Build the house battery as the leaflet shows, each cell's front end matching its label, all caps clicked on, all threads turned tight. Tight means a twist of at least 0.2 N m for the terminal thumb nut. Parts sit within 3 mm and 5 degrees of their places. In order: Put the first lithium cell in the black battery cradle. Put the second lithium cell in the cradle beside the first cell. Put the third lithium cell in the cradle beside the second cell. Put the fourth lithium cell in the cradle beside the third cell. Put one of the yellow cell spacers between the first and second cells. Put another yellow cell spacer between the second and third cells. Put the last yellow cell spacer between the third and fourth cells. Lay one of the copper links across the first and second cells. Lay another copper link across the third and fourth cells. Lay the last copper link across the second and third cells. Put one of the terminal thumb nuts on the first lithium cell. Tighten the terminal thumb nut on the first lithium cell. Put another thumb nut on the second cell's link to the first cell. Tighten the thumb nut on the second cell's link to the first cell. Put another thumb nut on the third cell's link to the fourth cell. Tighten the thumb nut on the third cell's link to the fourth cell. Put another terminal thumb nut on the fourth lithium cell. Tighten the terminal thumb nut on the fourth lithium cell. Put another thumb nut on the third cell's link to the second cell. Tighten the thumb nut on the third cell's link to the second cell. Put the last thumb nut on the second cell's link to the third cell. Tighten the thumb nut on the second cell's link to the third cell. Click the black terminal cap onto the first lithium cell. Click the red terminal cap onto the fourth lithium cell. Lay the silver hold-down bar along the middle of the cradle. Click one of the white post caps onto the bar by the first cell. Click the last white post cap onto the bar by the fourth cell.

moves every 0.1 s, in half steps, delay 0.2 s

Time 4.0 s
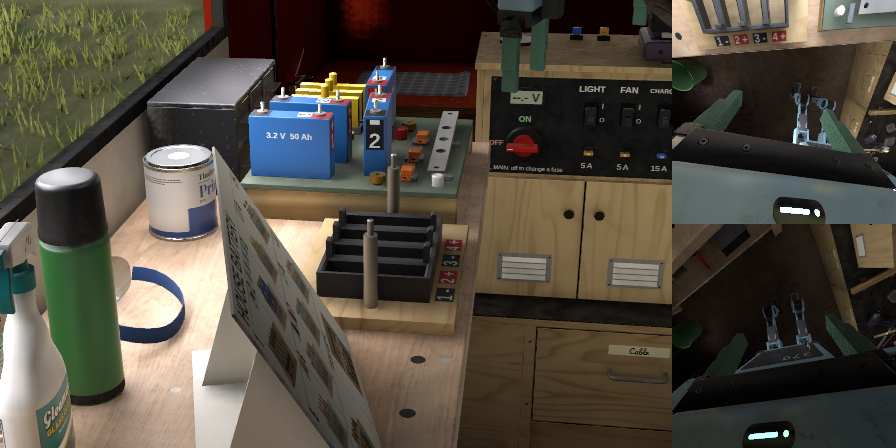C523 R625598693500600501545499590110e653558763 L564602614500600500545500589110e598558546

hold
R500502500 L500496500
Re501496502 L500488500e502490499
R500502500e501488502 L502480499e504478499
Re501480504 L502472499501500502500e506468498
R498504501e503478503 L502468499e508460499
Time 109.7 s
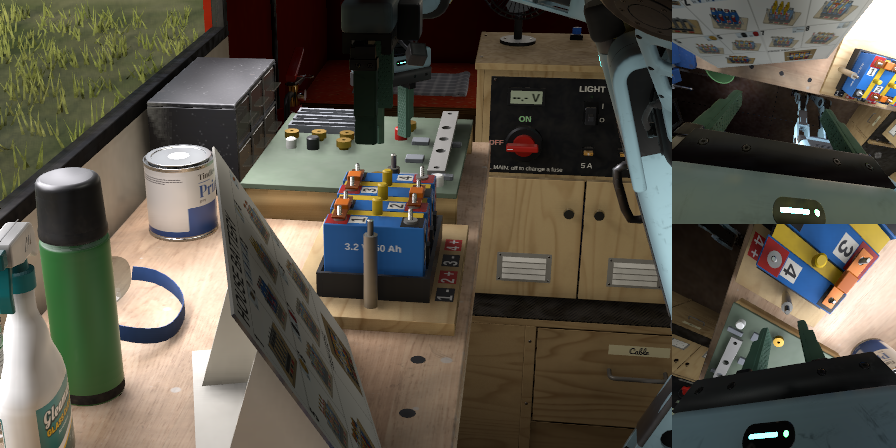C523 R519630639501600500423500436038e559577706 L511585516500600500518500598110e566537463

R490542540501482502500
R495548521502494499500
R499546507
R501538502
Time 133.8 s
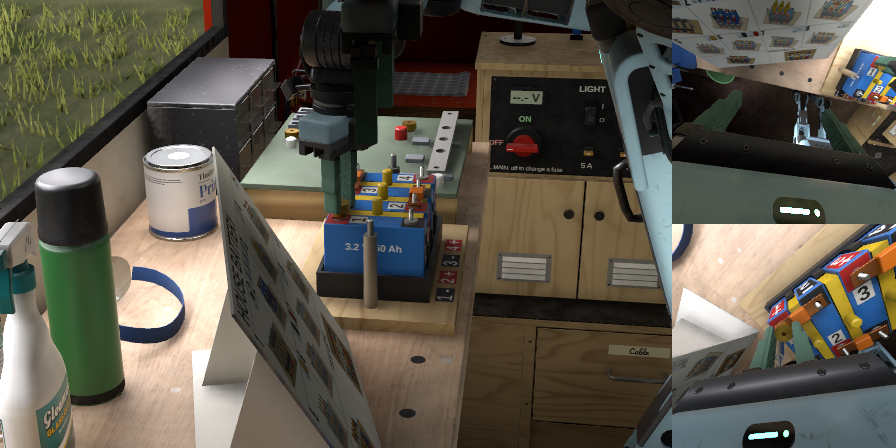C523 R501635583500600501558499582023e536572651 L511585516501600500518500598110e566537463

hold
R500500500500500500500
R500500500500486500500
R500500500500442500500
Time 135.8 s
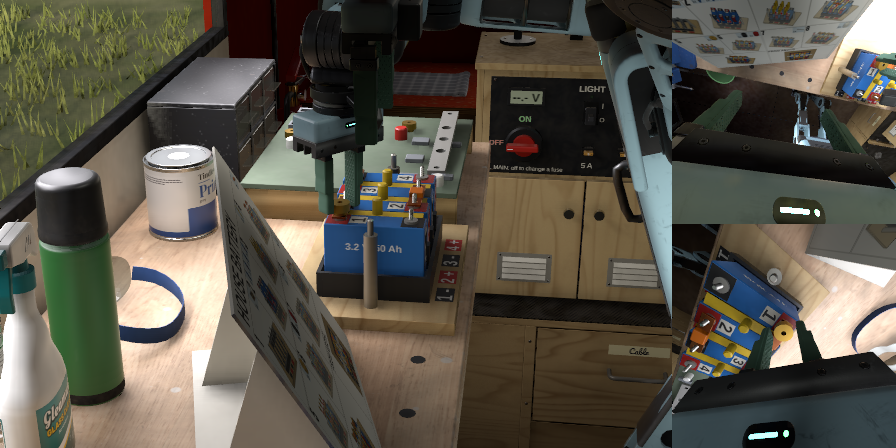C523 R501635583500600501431500427033e535578652 L511585515501600500518500598110e566537463

R500500500500384500500
R500502500500384500500e499504503
R500500500499386503500
R500500500499394503500
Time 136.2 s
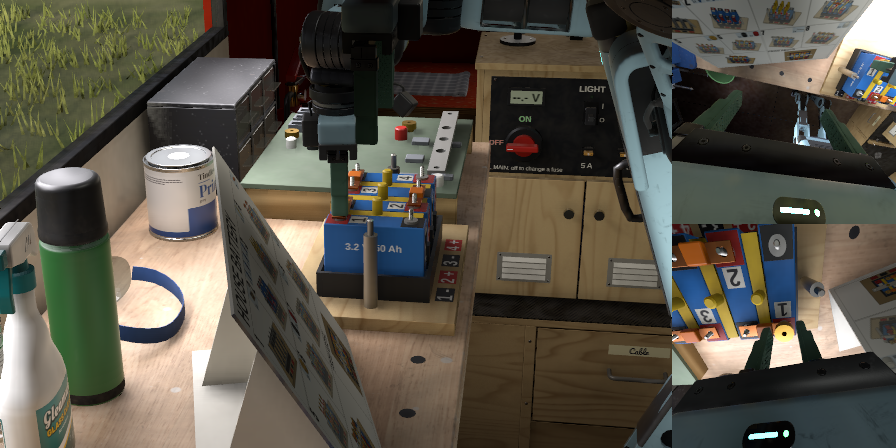C523 R501635583500600501510501400033e535580652 L511585515501600500518500598110e566537463

R500500500500410500500e501500502
R498500501500438500467
R500500500500470500500
hold
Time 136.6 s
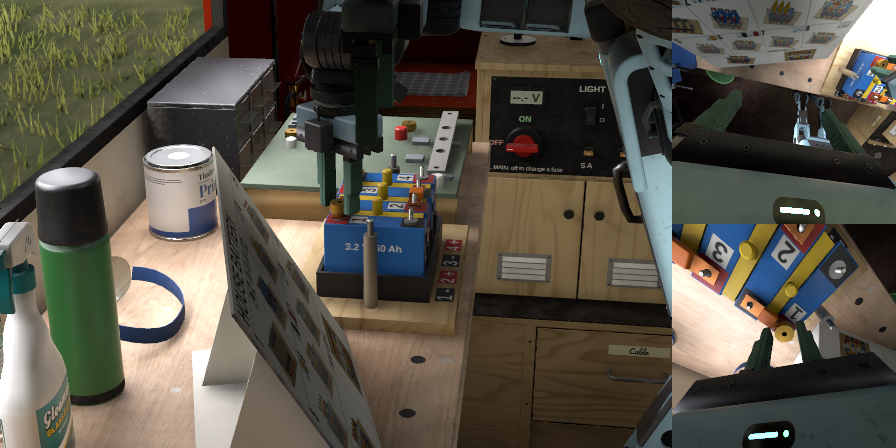C523 R501635583500600501573501432032e535580652 L511585516500600500518500598110e566537463

hold
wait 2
R500500500500550500500
R500500500500598500500
R500500500500616500500e502494499
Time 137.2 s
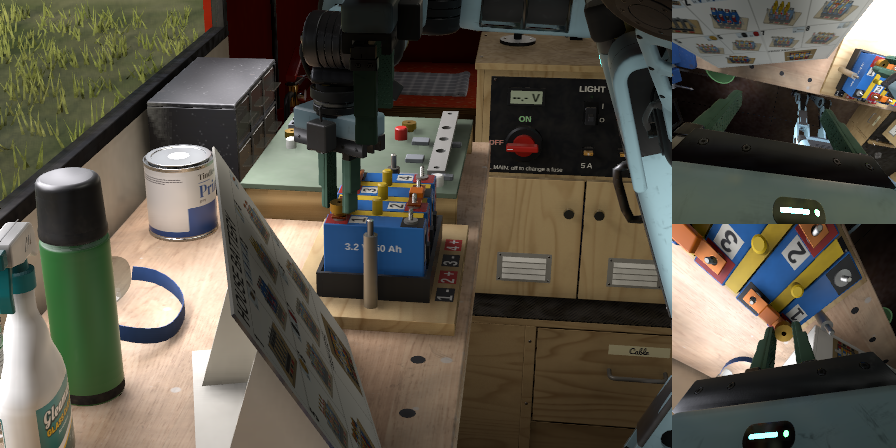C523 R501635583500600501578501438023e535580652 L511585515501600500518500598110e566537463

R500500500499614498500
R500500500499616498500e500492500
R500500500499616498500
R500500500500614500500
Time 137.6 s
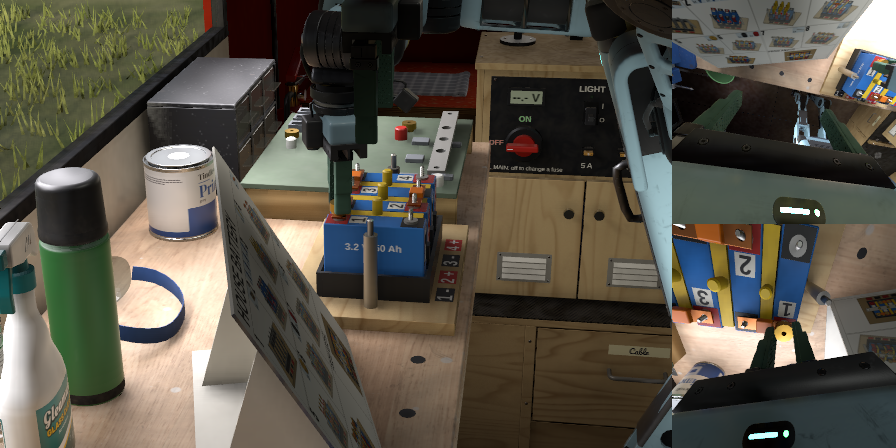C523 R501635583499600501512501401023e535580652 L511585515500600500518500598110e566537463

R500500500500616500500e502492499
R500500500499616498500
R500500500499616498500
R500500500500616500500e500492500
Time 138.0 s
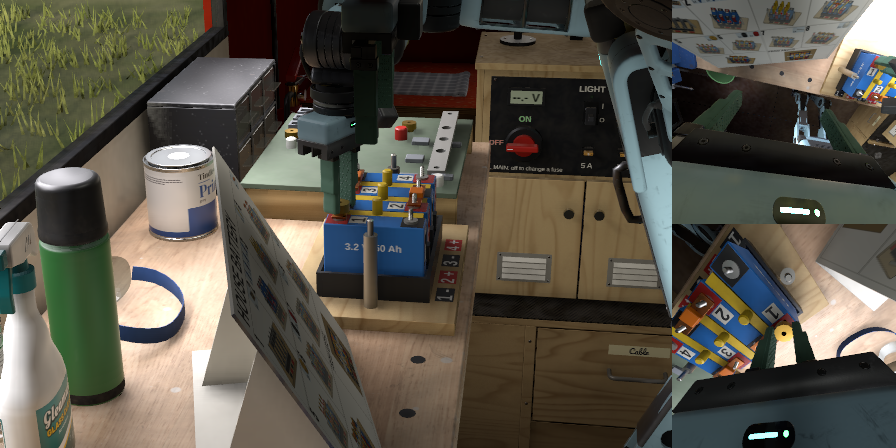C523 R501635583499600501433500426023e535579652 L511585516500600500518500598110e566537463

R500500500500616500500
R500500500499616498500e502490499
R500500500499616498500
R500500500499616498500
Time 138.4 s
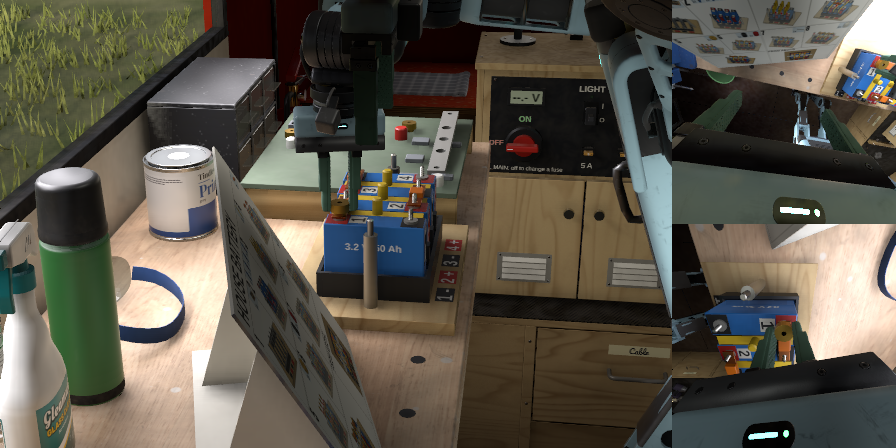C523 R501635583499600501400499502023e535577652 L511585515501600500518500598110e566537463

R500500500499614498500e500490500
R500500500499616498500
R500500500500616500500
R500500500500616500500e503490501
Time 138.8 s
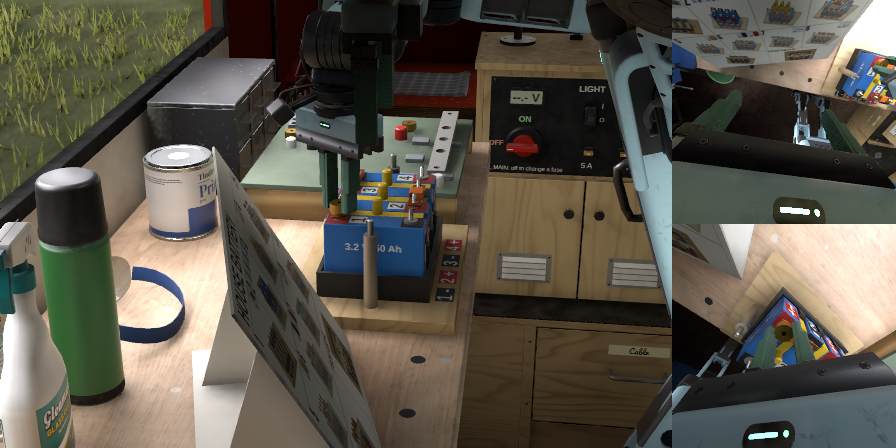C523 R501635583500600501436499577023e535575651 L511585515501600500518500598110e566537463

R500500500499620498500
R500500500499614498500e504484498
R500500500500594500500
R500500500500572500500
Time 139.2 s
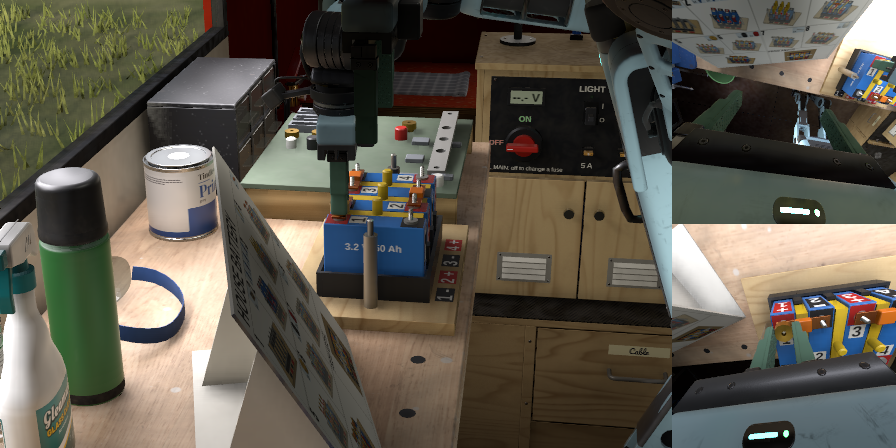C523 R501635583500600501517499599023e536573651 L511585515500600500518500598110e566537463

R500500500500552500500
R500500500500536500500
hold
R500500500500504500500
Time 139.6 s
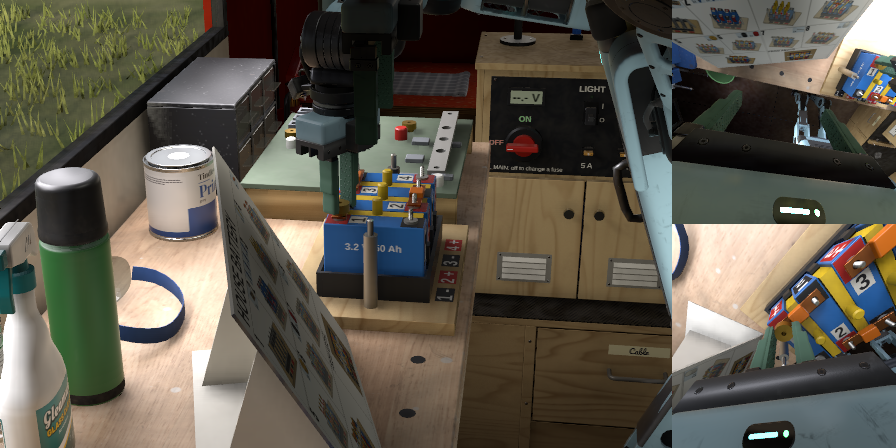C523 R501635583500600501567499574023e536571651 L511585515501600500518500598110e566537463

hold
hold
R500500500500508500500
R500500500500514500500
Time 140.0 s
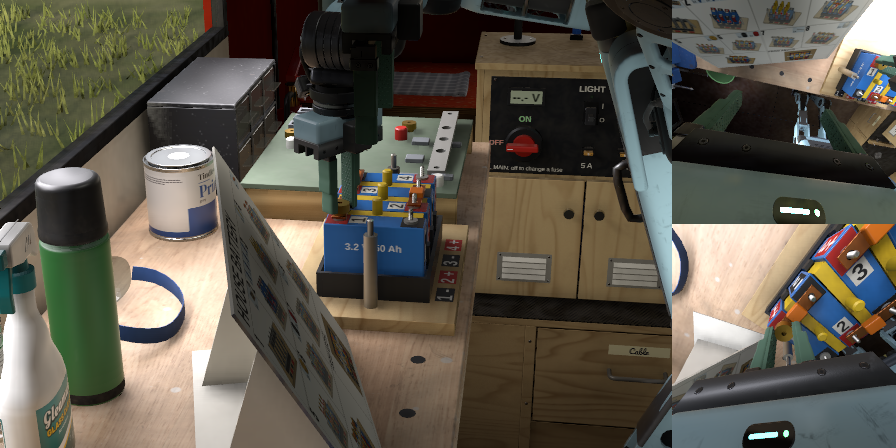C523 R501635583500600501573499569023e536571651 L511585516501600500518500598110e566537463

R500500500500514500500
R500500500500512500500
hold
hold
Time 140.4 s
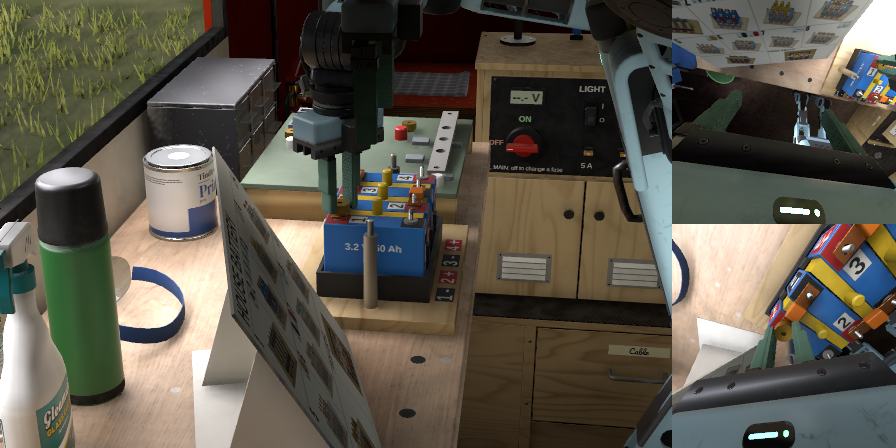C523 R501635583500600501578499563023e536571651 L511585515501600500518500598110e566537463

R500500500500508500500
R500500500500516500500
R500500500500516500500
R500500500500512500500
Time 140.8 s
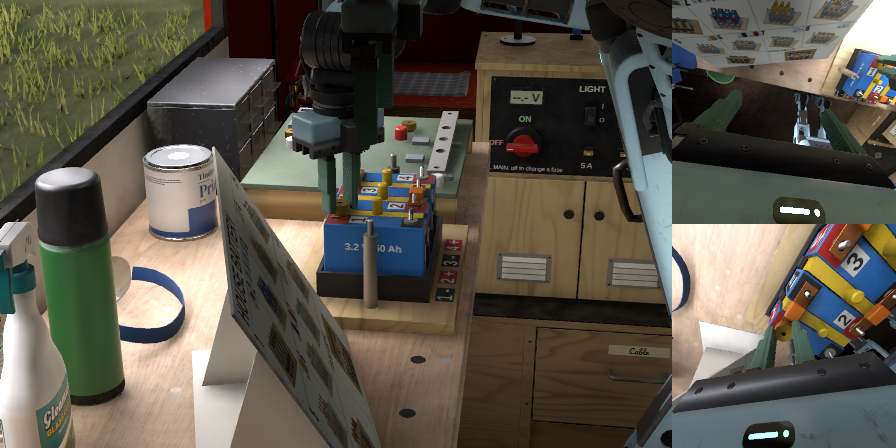C523 R501635583500600501581499558023e536571651 L511585515501600500518500598110e566537463

R500500500500508500500
hold
hold
R500500500500510500500
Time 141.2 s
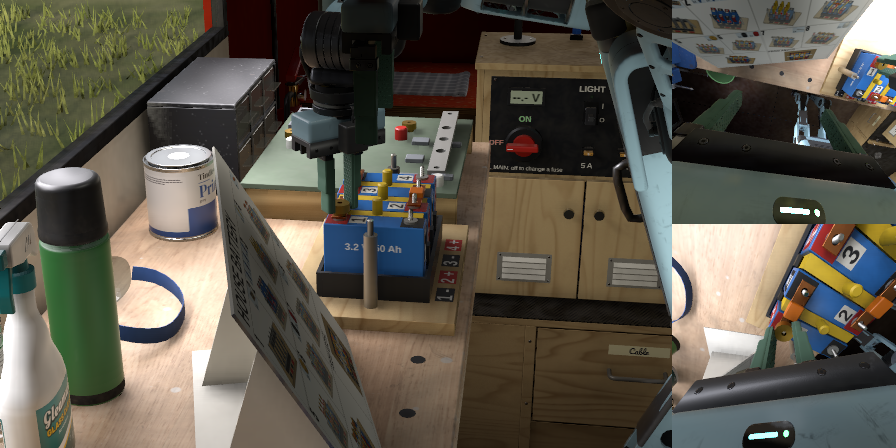C523 R501635583500600501585500553023e536571651 L511585515501600500518500598110e566537463

R500500500500516500500
R500500500500516500500
R500500500500514500500
hold
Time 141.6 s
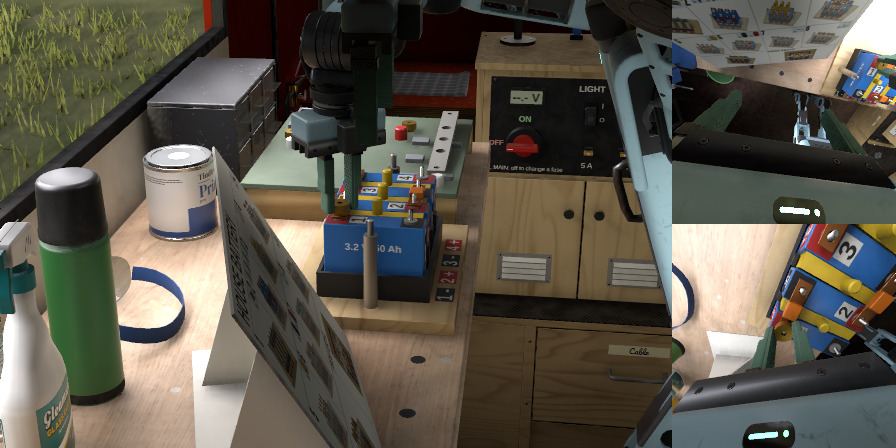C523 R501635583500600501588500547023e536571650 L511585515501600500518500598110e566537463

hold
R500500500500502500510
hold
hold
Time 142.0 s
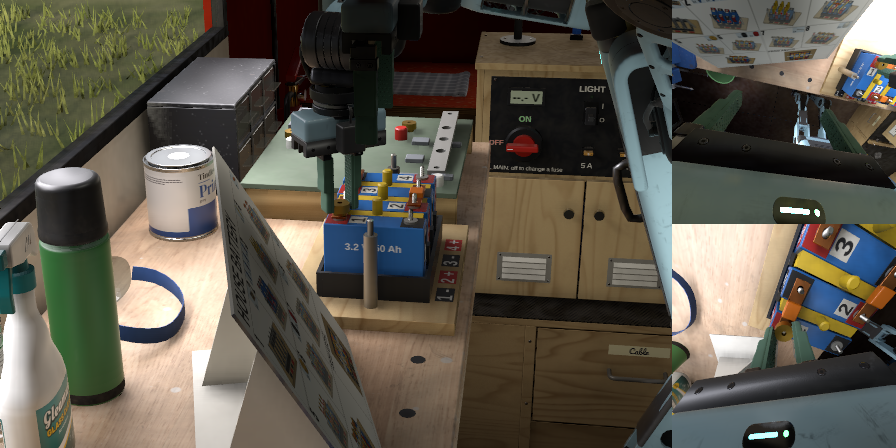C523 R501635583500600501590500544023e536571650 L511585516501600500518500598110e566537463

hold
R500498500
R500488500e503486501
R501474502
R501460511
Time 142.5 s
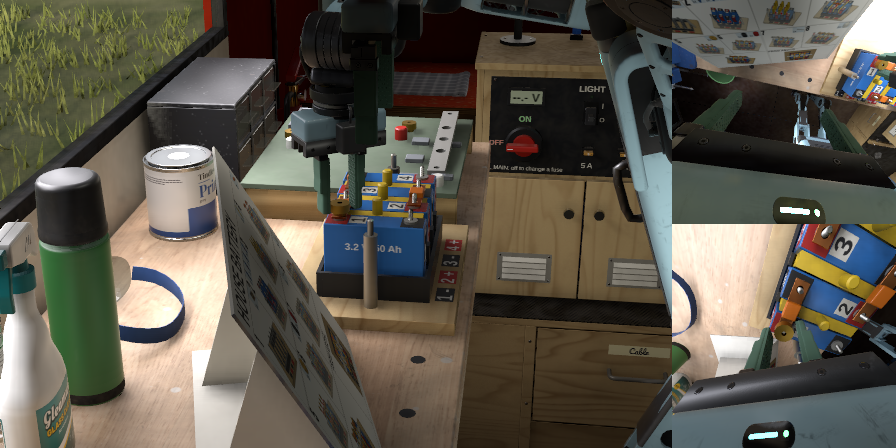C523 R501635583500600501590500543033e536571650 L511585515501600500518500598110e566537463

R502452524498494501500
R502466545500482500500
R500484566500468500500
R500502591500452500500e514502584
